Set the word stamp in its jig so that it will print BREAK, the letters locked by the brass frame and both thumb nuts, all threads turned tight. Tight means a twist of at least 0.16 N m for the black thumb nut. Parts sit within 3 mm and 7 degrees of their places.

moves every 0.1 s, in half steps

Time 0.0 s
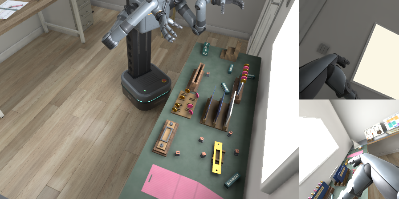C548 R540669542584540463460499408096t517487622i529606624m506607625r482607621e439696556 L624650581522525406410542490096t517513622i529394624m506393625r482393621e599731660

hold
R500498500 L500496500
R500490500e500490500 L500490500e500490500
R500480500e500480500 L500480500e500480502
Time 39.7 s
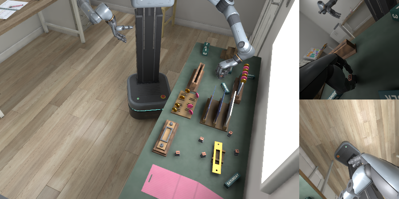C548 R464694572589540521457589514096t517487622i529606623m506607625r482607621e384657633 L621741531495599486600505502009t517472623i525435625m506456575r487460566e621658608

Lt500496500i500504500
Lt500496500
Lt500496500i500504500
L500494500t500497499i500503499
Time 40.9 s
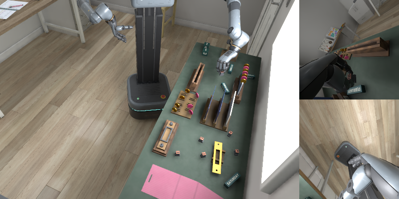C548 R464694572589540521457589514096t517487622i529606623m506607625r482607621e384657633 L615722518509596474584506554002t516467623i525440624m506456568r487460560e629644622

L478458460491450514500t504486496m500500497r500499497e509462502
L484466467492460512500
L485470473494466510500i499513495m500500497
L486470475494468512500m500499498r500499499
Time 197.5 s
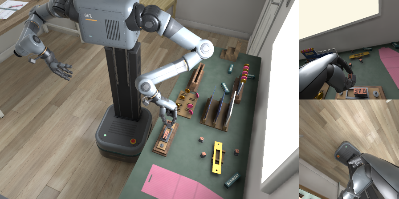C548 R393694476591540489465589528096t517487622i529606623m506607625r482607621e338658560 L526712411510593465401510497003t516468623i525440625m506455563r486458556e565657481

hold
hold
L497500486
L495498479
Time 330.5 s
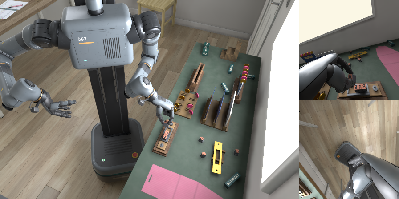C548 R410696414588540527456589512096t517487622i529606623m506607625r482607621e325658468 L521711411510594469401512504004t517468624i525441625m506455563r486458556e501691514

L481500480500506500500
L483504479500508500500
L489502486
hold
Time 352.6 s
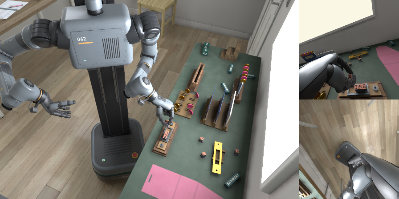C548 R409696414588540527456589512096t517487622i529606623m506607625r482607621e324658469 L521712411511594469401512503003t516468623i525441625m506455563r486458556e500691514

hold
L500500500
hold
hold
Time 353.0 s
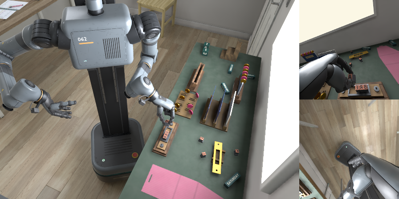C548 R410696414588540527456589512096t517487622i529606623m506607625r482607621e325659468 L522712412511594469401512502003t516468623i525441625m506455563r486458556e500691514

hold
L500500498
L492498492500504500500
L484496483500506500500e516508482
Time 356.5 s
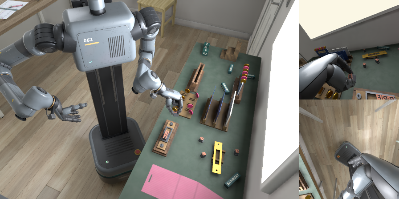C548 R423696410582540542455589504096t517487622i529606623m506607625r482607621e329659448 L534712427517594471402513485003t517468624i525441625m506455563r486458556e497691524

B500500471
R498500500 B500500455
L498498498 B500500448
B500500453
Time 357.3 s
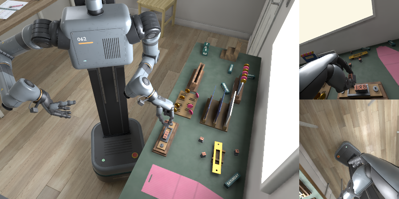C548 R410696414588540527456589512096t517487622i529606623m506607625r482607621e324659469 L522712412512594469401513503004t517468624i525441625m506455563r486458556e503691514

hold
hold
hold
hold
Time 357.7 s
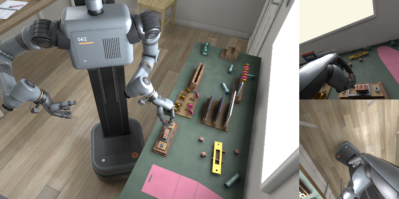C548 R410696414588540527456589512096t517487622i529606623m506607625r482607621e325659468 L522712412512594469401513502004t517468624i525441625m506455563r486458556e502691514

L500500498
L492498492500504502500
L484496483500506502500
L481500480500508502500
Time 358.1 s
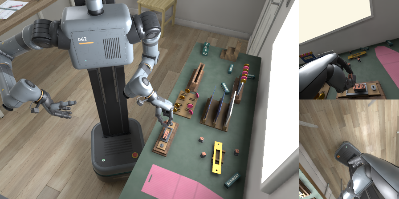C548 R410696414588540527456589512096t517487622i529606623m506607625r482607621e325659468 L520711410510594469401512505004t517468624i525441625m506455563r486458556e502692512

L481502480498508500500
L489502488
L497502497t503484495
L500500500
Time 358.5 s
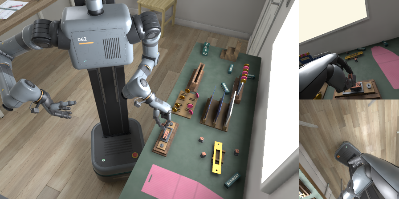C548 R410696414588540527456589512096t517487622i529606623m506607625r482607621e325659468 L518712407509594468401512508003t517468624i525441625m506455563r486458556e502693511

hold
B500500502
B500500512
B500500529
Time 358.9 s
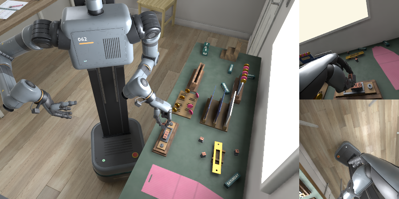C548 R411696413587540529456589511096t517487622i529606623m506607625r482607621e325659467 L519712409510594468401512506003t517468624i525441625m506455563r486458556e502693511

R502500500 L502500502 B500500546
B500500552
B500500547
B500500532
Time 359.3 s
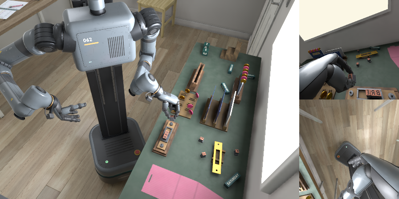C548 R423696410582540541455589504096t517487622i529606623m506607625r482607621e329659450 L530712422514594470401512492003t517468624i525441625m506455563r486458556e498693520

hold
L498500498
L498500498
hold
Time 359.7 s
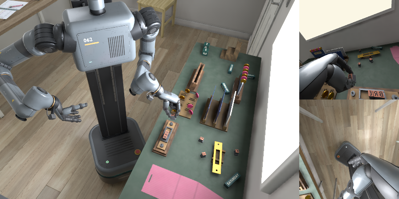C548 R423696410582540542455589504096t517487622i529606623m506607625r482607621e329659448 L530712422515594470401512491003t517468624i525441625m506455563r486458556e497693521

hold
hold
hold
L500500502
L507498511500496500500
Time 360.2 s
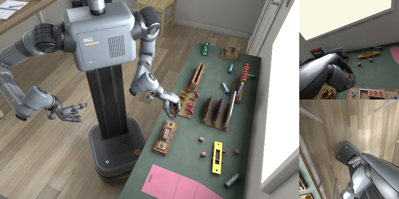C548 R423696410582540542455589504096t517487622i529606623m506607625r482607621e329659448 L530712422515594470401512491003t517468624i525441625m506455563r486458556e497693521

L513496520502494502500
L516498523502492500500
L516502523500492498500
L509502514
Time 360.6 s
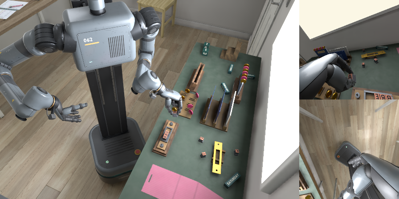C548 R423696410582540542455589504096t517487622i529606623m506607625r482607621e329659448 L533712427516594471402513485003t517468624i525441625m506455563r486458556e496692524

hold
L500500500
hold
B500500498
B500500488
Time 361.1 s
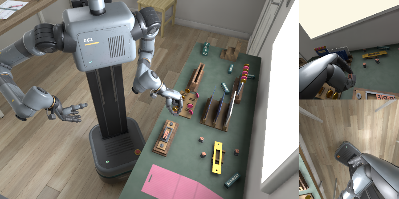C548 R423696410582540542455589504096t517487622i529606623m506607625r482607621e329659448 L534712427517594471402513485003t517468624i525441625m506455563r486458556e496691524

B500500471
R498500500 B500500454
L498500498 B500500448
B500500453
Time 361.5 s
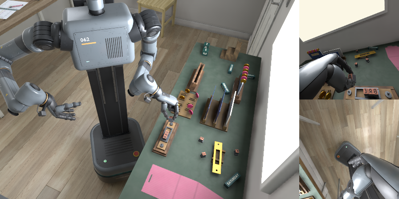C548 R414696412586540532455589509096t517487622i529606623m506607625r482607621e326659462 L526712417513594469401513497003t517468624i525441625m506455563r486458556e500691518

B500500469
B500500488
R504500499 L504500501
hold
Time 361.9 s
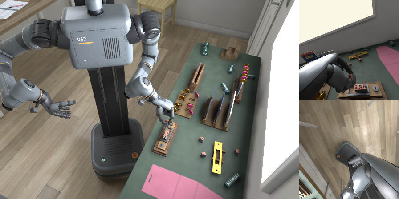C548 R410696414588540527456589512096t517487622i529606623m506607625r482607621e324659469 L522712412511594469401513503003t517468624i525441625m506455563r486458556e502691514

Lt502484495
hold
hold
hold
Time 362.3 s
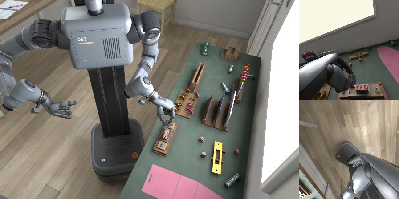C548 R410696414588540527456589512096t517487622i529606623m506607625r482607621e325659468 L522712412511594469401513502003t515468623i525441625m506455563r486458556e502691514

L500500498
L492498492500504500500
L484496483502506502500
L481500480500508502500
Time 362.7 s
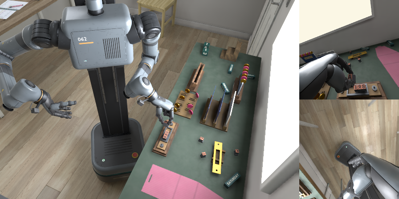C548 R410696414588540527456589512096t517487622i529606623m506607625r482607621e325659468 L521711410510594469401512505003t515468623i525441625m506455563r486458556e501692512

L481502480498508500500
L489502488
hold
L500500500t505484495
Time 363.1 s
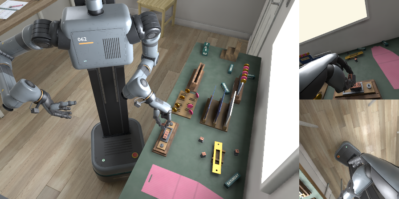C548 R410696414588540527456589512096t517487622i529606623m506607625r482607621e325659468 L518712407509594468401512508003t515468623i525441625m506455563r486458556e501693510

hold
B500500502
B500500512
B500500529
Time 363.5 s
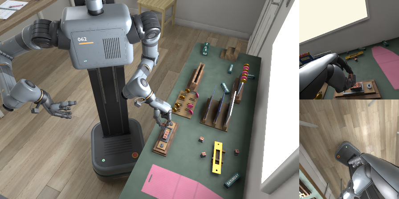C548 R411696414587540528456589511096t517487622i529606623m506607625r482607621e325659467 L519712408509594468401512507003t516468623i525441625m506455563r486458556e501693511

R502500500 L502500502 B500500546
B500500553
B500500547
B500500531
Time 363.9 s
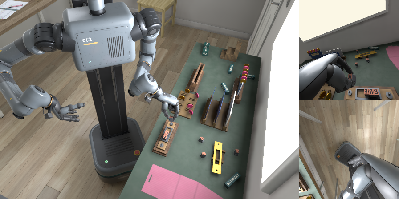C548 R422696410582540540455589505096t517487622i529606623m506607625r482607621e329659450 L529712420514594470401512493003t516468623i525441625m506455563r486458556e497693520

B500500512
L496500499
hold
L500500500
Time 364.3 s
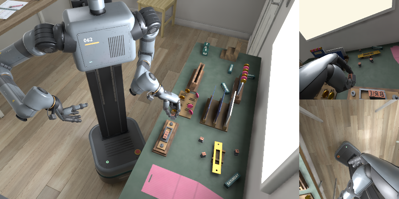C548 R423696409581540542455589504096t517487622i529606623m506607625r482607621e329659448 L530712422515594470401512490003t516468623i525441625m506455563r486458556e496693521

hold
hold
hold
L500500502
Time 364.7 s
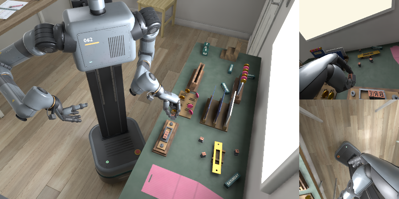C548 R423696410582540542455589504096t517487622i529606623m506607625r482607621e329659448 L530712422515594470401512491003t516468623i525441625m506455563r486458556e496693521

L506498509500496500500
L512496518502494500500
L516498523502492500500
L516502523500492500500
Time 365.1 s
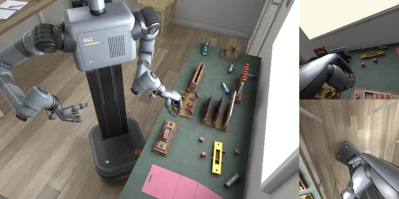C548 R423696410582540542455589504096t517487622i529606623m506607625r482607621e329659448 L533712426516594471402512486003t516468623i525441625m506455563r486458556e495692523

L509502514
hold
L500500500500500498500
hold
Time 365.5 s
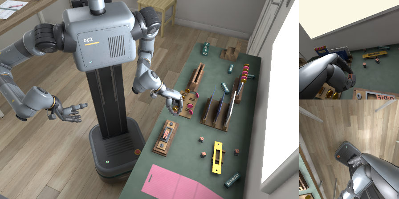C548 R423696409582540542455589504096t517487622i529606623m506607625r482607621e329659448 L534712427517594471402513485003t516468623i525441625m506455563r486458556e495691524

hold
B500500498
B500500488
B500500471
R498500500 B500500454
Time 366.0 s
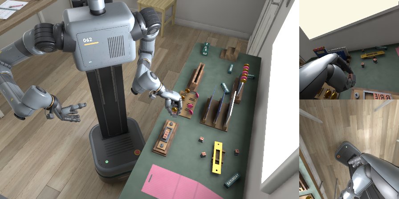C548 R421696410583540539455589505096t517487622i529606623m506607625r482607621e328659452 L532712424516594470402513488003t516468623i525441625m506455563r486458556e496691522

B500500448
B500500453
B500500469
B500500488
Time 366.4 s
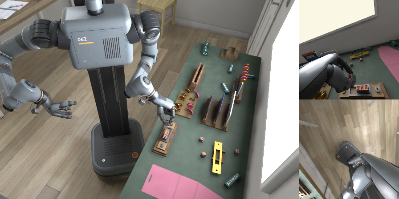C548 R410697414588540527456589512096t517487622i529606623m506607625r482607621e325659468 L522712412512594469401513502003t516468623i525441625m506455563r486458556e501691514

R504500499
hold
hold
hold
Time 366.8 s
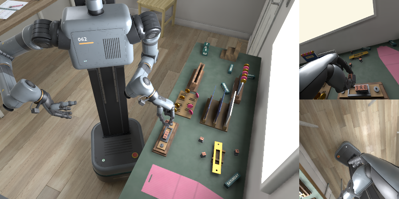C548 R410697414588540527456589512096t517487622i529606623m506607625r482607621e325659468 L522712412512594469401513502003t516468623i525441625m506455563r486458556e501691514

hold
hold
L492498492500504502500
L484496483500506502500
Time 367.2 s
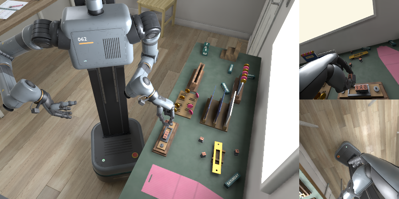C548 R410697414588540527456589511096t517487622i529606623m506607625r482607621e325659468 L522712411511594469401512503003t516468623i525441625m506455563r486458556e501692514

L481498478500508500500
L481502480500508500500
L489504488
L497502497
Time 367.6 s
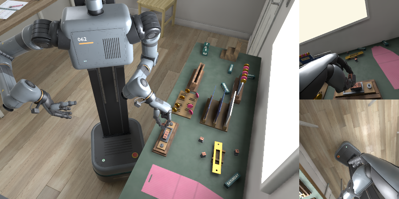C548 R410697414588540527456589512096t517487622i529606623m506607625r482607621e325659468 L518712408509594468401512508003t516468623i525441625m506455563r486458556e501693511

hold
hold
B500500501
B500500511
B500500529
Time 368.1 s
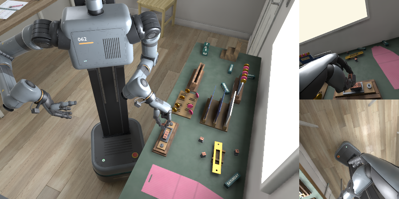C548 R411697414587540528456589511096t517487622i529606623m506607625r482607621e325659467 L518712408509594468401512507003t516468623i525441625m506455563r486458556e500693511

R502500500 L502500502 B500500547
B500500554
B500500547
B500500531
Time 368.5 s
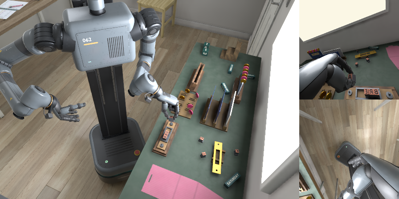C548 R422697410582540541455589505096t517487622i529606623m506607625r482607621e329659450 L529712420514594470401512493003t516468623i525441625m506455563r486458556e496693520

B500500512
L496498499
hold
hold
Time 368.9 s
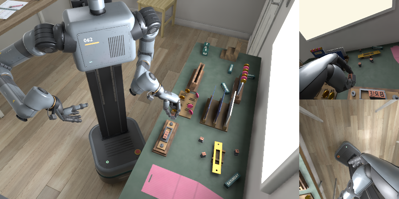C548 R423697409581540542455589504096t517487622i529606623m506607625r482607621e330659447 L530712422515594470401512490003t516468623i525441625m506455563r486458556e495693521

hold
hold
hold
L507498511500496500500
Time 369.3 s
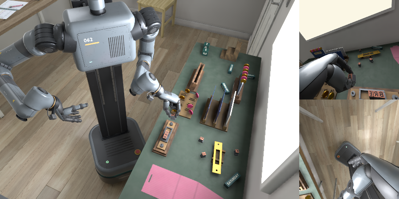C548 R423697410581540542455589504096t517487622i529606623m506607625r482607621e329659448 L530712422515594470401512491003t516468623i525441625m506455563r486458556e495693520

L513496520502494500500
L516500523502494500500
L516504523500492500500
L509502514
